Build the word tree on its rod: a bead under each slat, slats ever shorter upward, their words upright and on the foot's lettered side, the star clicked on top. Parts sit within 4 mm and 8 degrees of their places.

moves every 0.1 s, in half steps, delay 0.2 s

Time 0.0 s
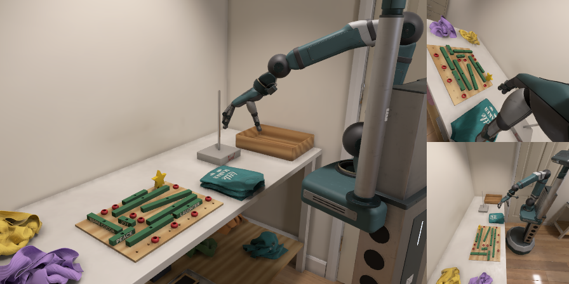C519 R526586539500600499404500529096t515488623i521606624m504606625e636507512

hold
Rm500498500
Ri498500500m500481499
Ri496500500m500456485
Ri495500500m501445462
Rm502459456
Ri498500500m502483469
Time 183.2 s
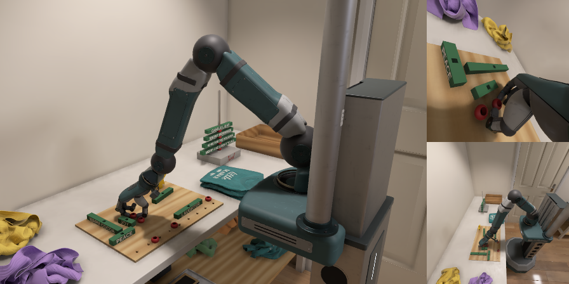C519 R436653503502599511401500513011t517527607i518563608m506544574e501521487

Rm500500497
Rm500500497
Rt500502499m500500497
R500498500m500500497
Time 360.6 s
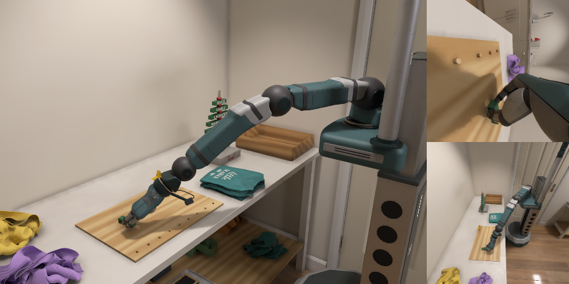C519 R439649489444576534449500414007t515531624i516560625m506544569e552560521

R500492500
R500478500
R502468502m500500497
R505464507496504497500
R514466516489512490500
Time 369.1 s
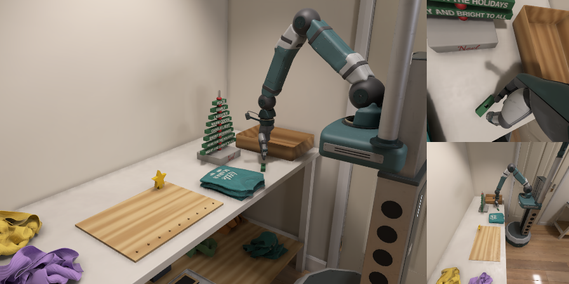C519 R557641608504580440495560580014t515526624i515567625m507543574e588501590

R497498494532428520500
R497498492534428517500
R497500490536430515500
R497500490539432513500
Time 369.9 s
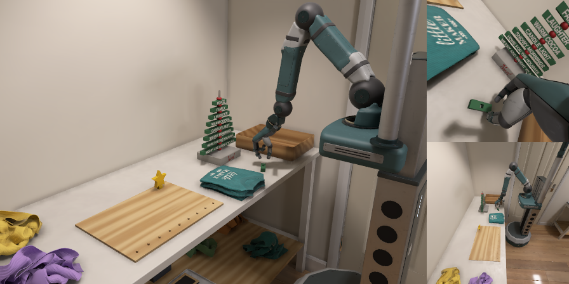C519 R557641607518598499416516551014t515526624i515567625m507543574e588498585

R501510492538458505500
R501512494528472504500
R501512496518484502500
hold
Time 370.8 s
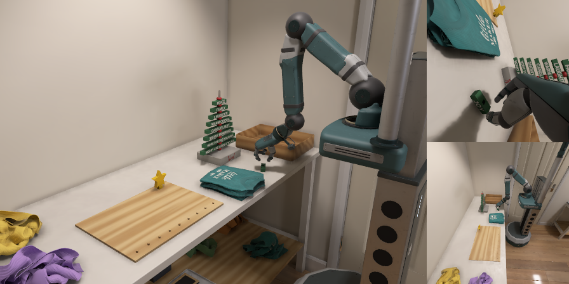C519 R556644607506592539401500516014t515526624i515567625m507543574e580506587

hold
R500508500
R500516500
R498520500
R500520500
R500520498
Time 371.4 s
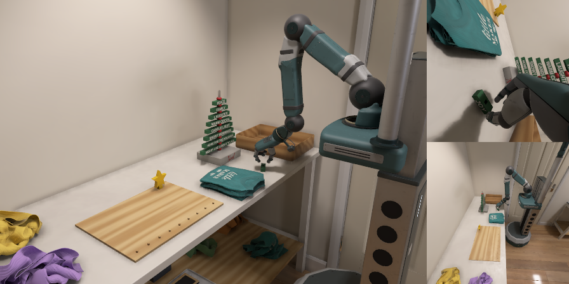C519 R556647607506592539401500516014t515526624i515567625m507543574e578508588

R500518500
R500514500
R500508500
R500504500
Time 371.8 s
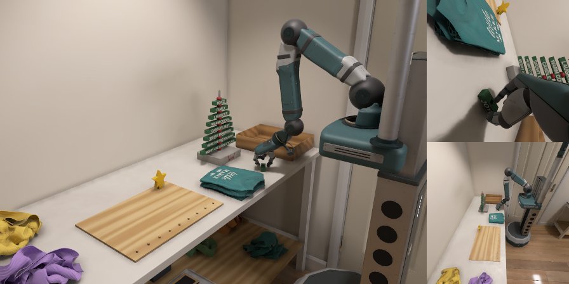C519 R556650607506592539401500516014t515526624i515567625m507543574e576511589

hold
hold
Rt500504500i500496500
hold
Rt500504500i500496500
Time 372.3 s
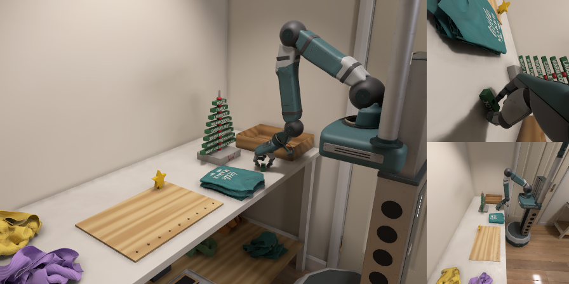C519 R556651607506592539401500516014t515526624i515567625m507543574e576513590

Rt500503500i500496500
Rt500503500i500496500
Rt500501500i500499500
Rt501504499i501496499m500500499
Rt501508497i502492497m500500497
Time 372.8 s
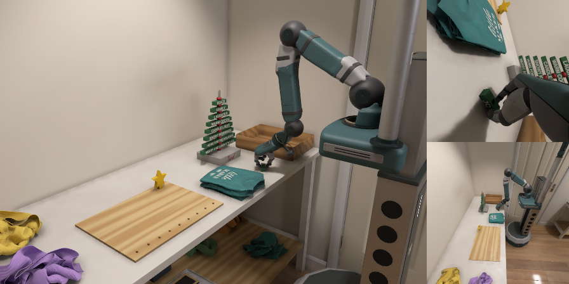C519 R556651607506592539401500516008t515530624i515563626m507543574e576513590

Rt501509497i502491497
Rt500510497i501490497m500500497
Rm500500497
Rm500500497
Rt501509498m500500497
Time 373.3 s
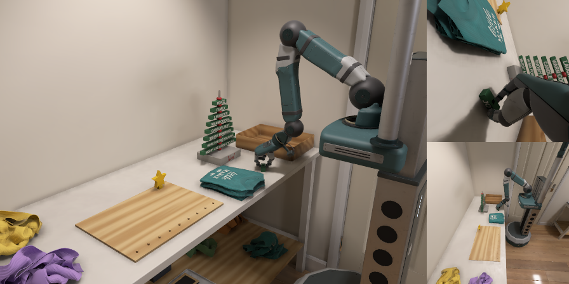C519 R556651607506592539401500516006t515531624i516562625m507543571e576513590

R500500500498502500500
R500500502492510501500m500500497
R499498504483520504500
R499498504477528505500m500500497
R499500504477530507500
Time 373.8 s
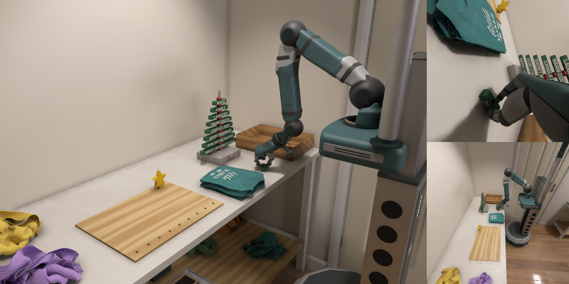C519 R556651607507594535402500521006t515531624i515561625m507544566e577512590

R499500506477532509500
R501500506479534509500m500501498
R503500504478534511500
R504502503480532512500
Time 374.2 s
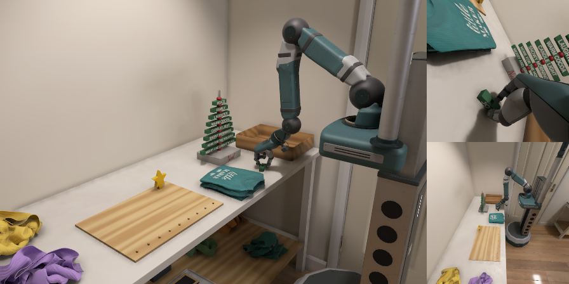C519 R556651607508598517409500542006t515531624i515561625m507544564e579510591

R501502504482532512500
R503502504482534514500
R503502504482534516500
R504502503484534516500
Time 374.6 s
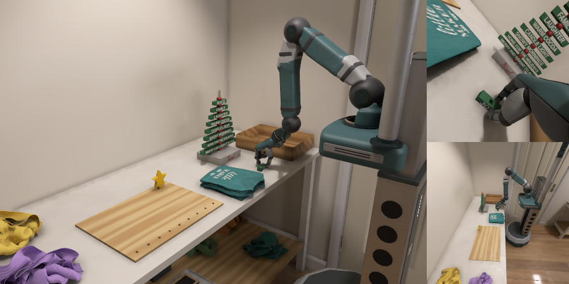C519 R556651607501600502422500562007t515531624i515561625m507545562e580510592

R504502503486532516500
R506502503485532518500
R506502503487530519500t502510498
R506502501490526517500
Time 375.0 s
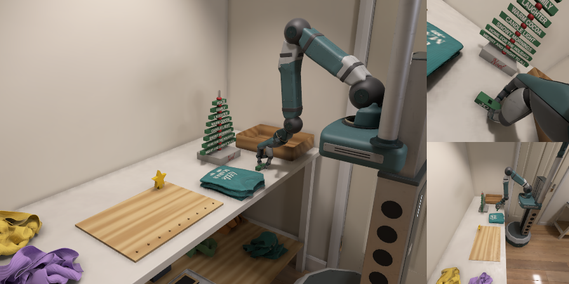C519 R556651607490599492437500578007t515531624i515561625m507545562e580511594

R502502500493516509500
R500502500497506504500
hold
hold
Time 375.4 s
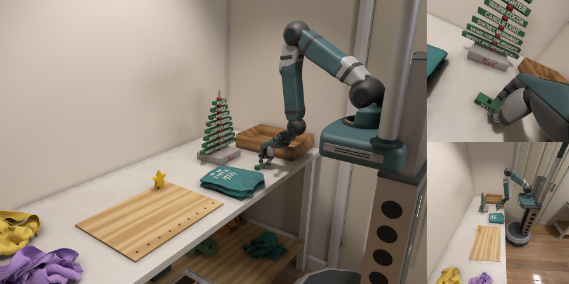C519 R557651607477597487452500588007t515532624i515562625m507545562e580513596

hold
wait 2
R500488500
R498472500
R496462501
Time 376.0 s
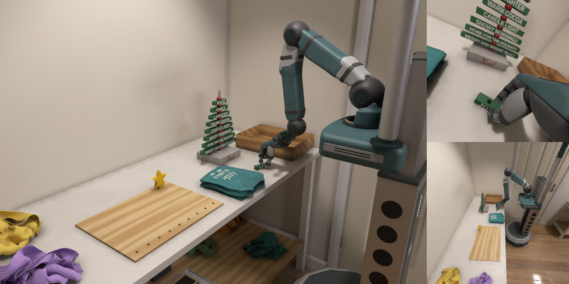C519 R557651607477597487453500588007t515531624i515562625m507545562e580512595

R489456505502498500500
R474444513502496500500
R461430519502494498500
R452416524502492498500
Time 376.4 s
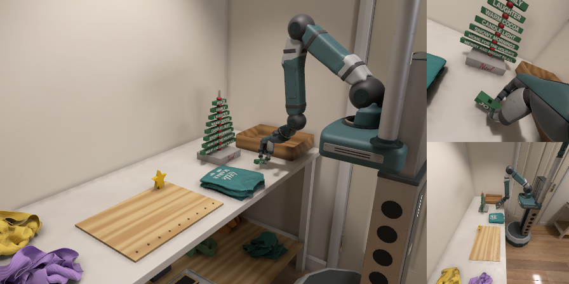C519 R555643608477597488452499588007t516531624i515562625m507545562e585503590

R446406527504492499500
R444402527504492499500
R444400527506490499500
R446398527506490499500
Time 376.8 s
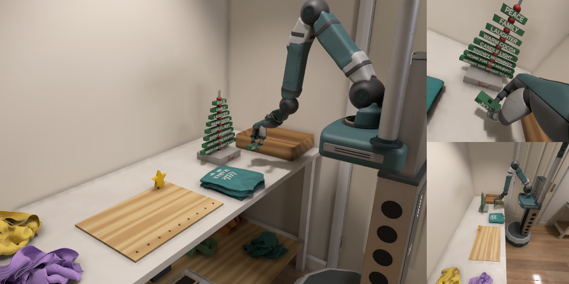C519 R547627613478597489448498585007t516531624i515562625m507545562e593492582

R448396527506490499500
R450396528508488499500
R450396528510486497500
R452396528510486497500
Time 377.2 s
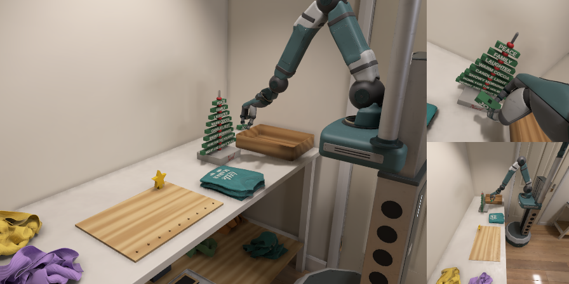C519 R534603620480598492441495581007t516531624i515562625m507545562e606482569

R452398530509486495500
R451400536509484491500
R448406544510484489500
R445426551506486487500
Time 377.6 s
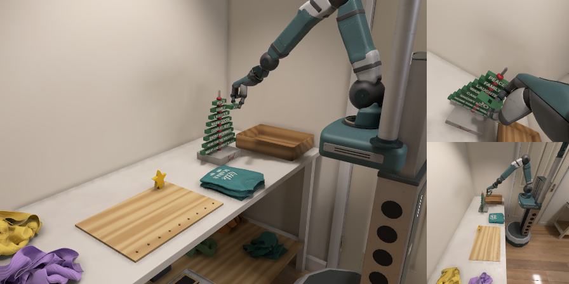C519 R526584625483599497434491575007t516531624i515562625m507545562e610479565

R443448553500490484500
R452472546498494488500
R466488532497498492500
R484496514
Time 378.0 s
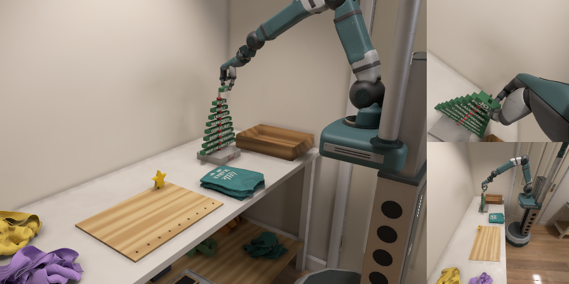C519 R514568636495600498426497567007t516531624i515562625m507545562e603483571

hold
R500500500
hold
R500500500500500500500
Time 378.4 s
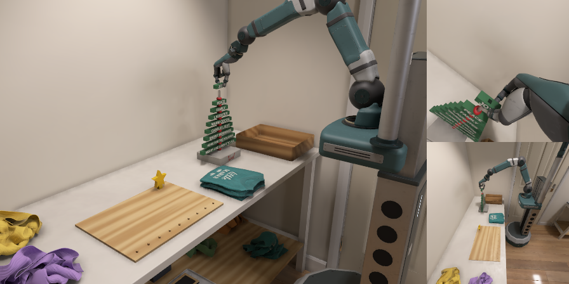C519 R511567639497600497425500566007t516531624i515562625m507545562e601484572

R500500500
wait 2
R498502502501494496500
R498506502503490492500
R498508500
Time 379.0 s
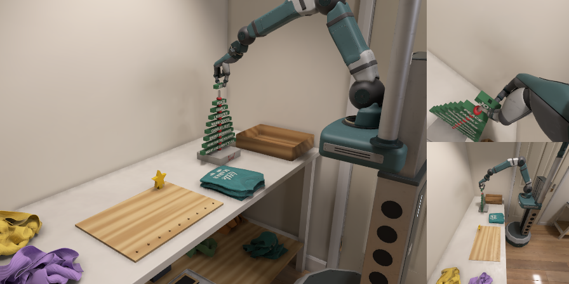C519 R510567639498600498424500565007t516531624i515562625m507545562e601485573

R498508500
R500508500
R500510500
R500512500
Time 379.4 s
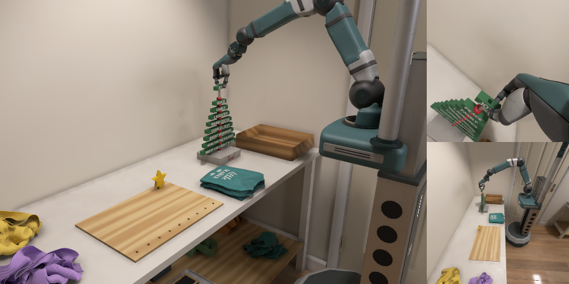C519 R510569639501600498422502563007t516531624i515562625m507545562e600485573

R500512500
R502512500
R502514502
R502516502500498498500
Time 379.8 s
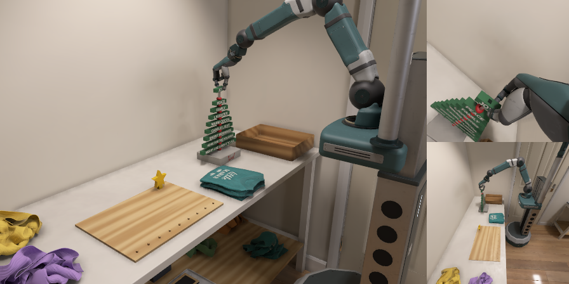C519 R510571640501600498422502563007t516531624i515562625m507545562e599486574

R500516500
R500516500500500500500
R500516500
hold
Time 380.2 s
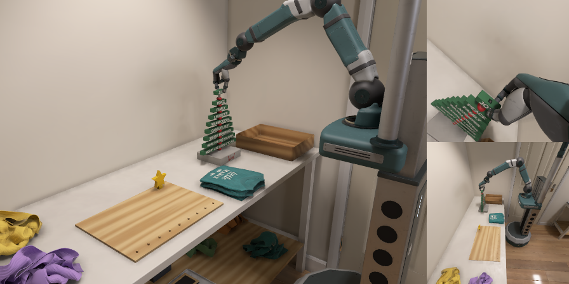C519 R510574640502600499422502562007t516531624i515562625m507545562e598486574

hold
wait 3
R500502500
R500506500
R500508500
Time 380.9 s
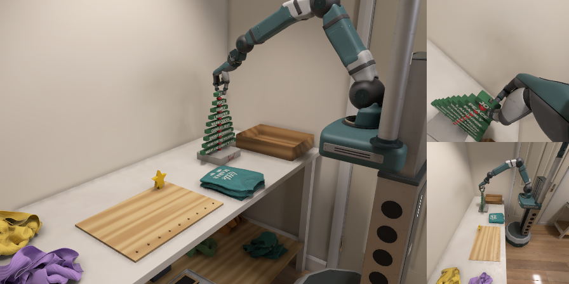C519 R510576640501600499422502563007t516531624i515562625m507545562e598487575

R500508500
R502506500
hold
hold
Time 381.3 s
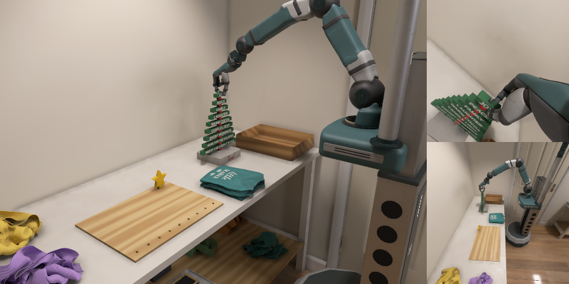C519 R510577640501600499422502563007t516531624i515562625m507545562e597487575

R500500500
Rt500508497i501493498
Rt500503499i500498499
Rt500499500i500501500
Rt500497500i500503500
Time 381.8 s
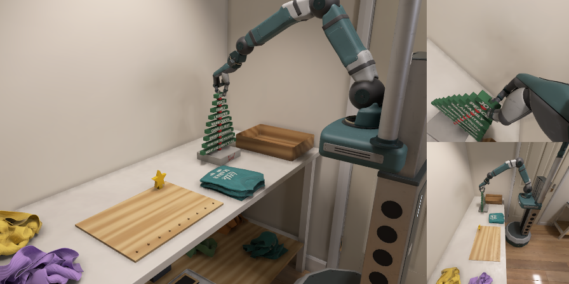C519 R510578640501600499422502563007t516531624i515562625m507545562e597487575

Rt500495500i500505500
Rt500483500i500513500m500499505
Rt500474500i500526500m500498507
Rt500466499i500531500m500498508
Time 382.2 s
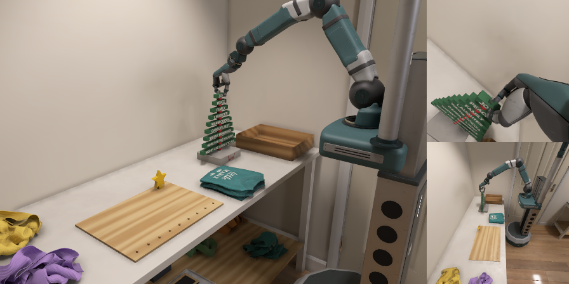C519 R510578640501600499422502563014t516527624i515566625m507545563e597487575

Rt500474499i500525499m499500506
Rt500484498m499501505
Ri500507499
Ri500504499
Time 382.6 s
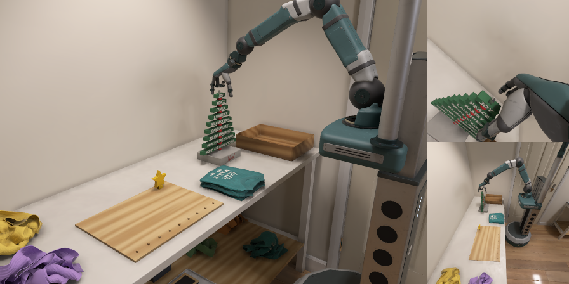C519 R510578640501600499422502563067t516490624i515601625m506543572e597487575

hold
hold
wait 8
R510486513500504500500t500517502i500489502
R519468525500506500500
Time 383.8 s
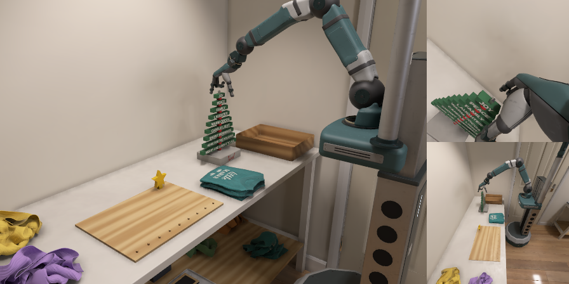C519 R510578640501600499422502563071t515488623i515605624m506543574e597487575

R519450527498508500500t499515501i500486501
R512440518498508502500t500510500i500490500
R489446490497502504500t500511499i500491499
R465456461497496504500t500512500i500490500
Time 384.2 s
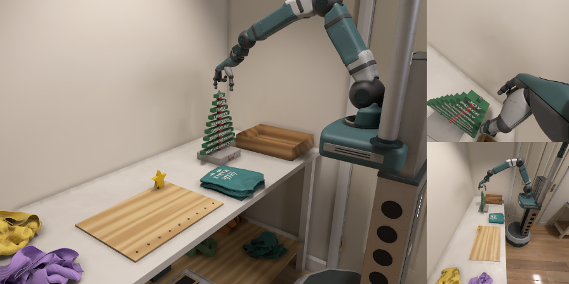C519 R514569644501600497425502567045t515507625i515589626m506543574e601485575

R444480434497492504500t500511500i500489500
R434502419497490506500t500510500i500488500
R435526411497488506500t500509500i500488500
R437544411497488506500t500498500i500498500
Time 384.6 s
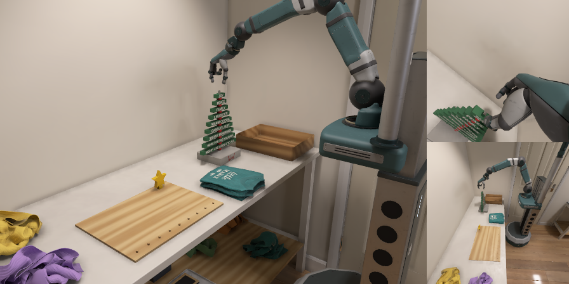C519 R504564632497600496422501563025t515520625i515576626m506543574e599485571

R443560414497490508500t500503499i500494499m500500499
R447568416495492507500t500504500i500495500m500500501
R451572417495494507500t500504500i500495500
R452574419495494507500t500501500i499500500m500500501
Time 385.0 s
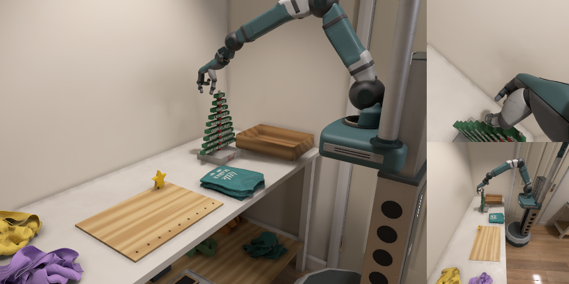C519 R493573617494600494418499557018t515523624i515569625m506543574e594486569

R452576421493494507500t500504499i500495499m500500499
R452576421493496507500t500499500i500499500m500501500
R452574421491496507500t500503499i501496499m500500499
R452572421491498507500t500500501i500501500m500500501
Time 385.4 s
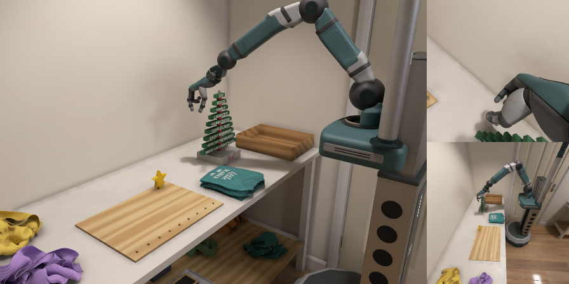C519 R481590599489599488416497553012t515528624i515565625m506543574e583493566

R450570423491498507500
R448570422491498507500
R446568420489498507500
R446566418489498505500
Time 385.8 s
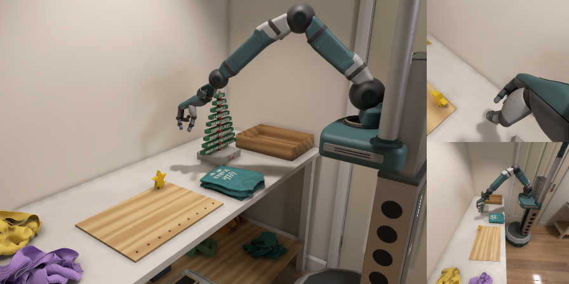C519 R472604585486597482415497552012t515528625i516565625m506543575e575499564

R446566418489498505500
R446564420489498505500
R449558427489500505500
R452548435491500505500
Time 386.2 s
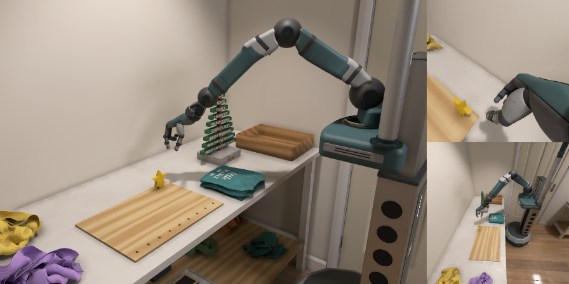C519 R459619566483595474414499551012t515528625i516566625m506543575e562514558

R464536451494500503500
R476524467496500501500
R490510485
R497502494
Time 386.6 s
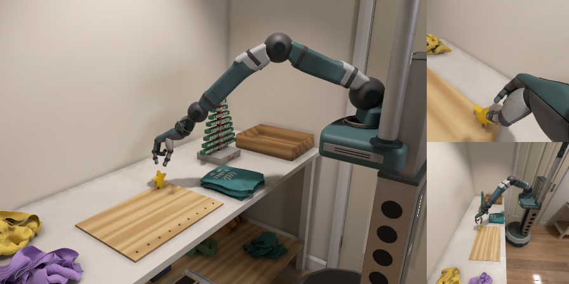C519 R452627556482593469414500551012t515528625i516566625m506543575e556522555

hold
hold
hold
hold
R502500500500500500500
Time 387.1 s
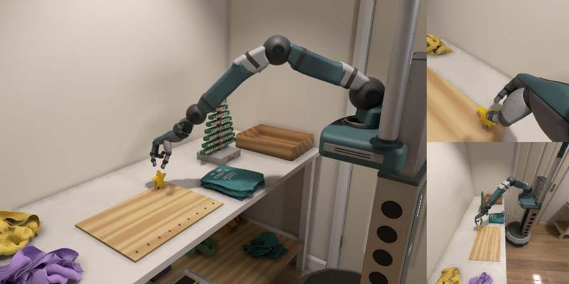C519 R451628555482593469414500551012t515528625i516566625m506543575e555524554

hold
R500500500
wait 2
R500506500
R500512500
R500520500
R502524500
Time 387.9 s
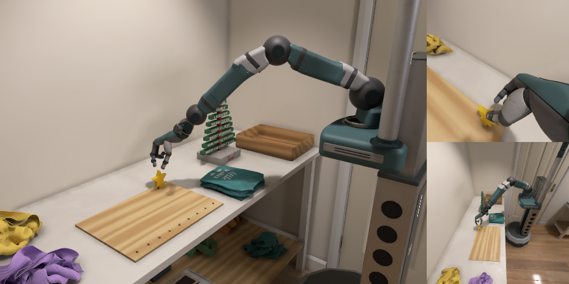C519 R451629555482593469414500551012t515528625i516566625m506543575e555525554

R502526500
R500526500
R500524500
R500522500
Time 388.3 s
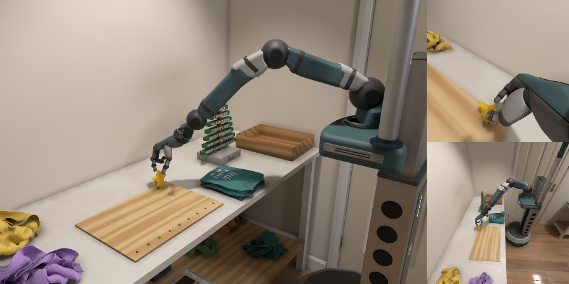C519 R451634555482593469414500551012t515528625i516566625m506543575e554528554

R500514500
R500508500
R502508500
R502508500
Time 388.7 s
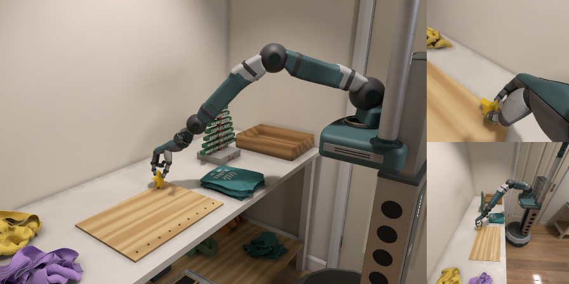C519 R451637554482593469414500551012t515528625i516566625m506543575e553531554

hold
hold
Rt500507499i500496500
hold
Ri500496500
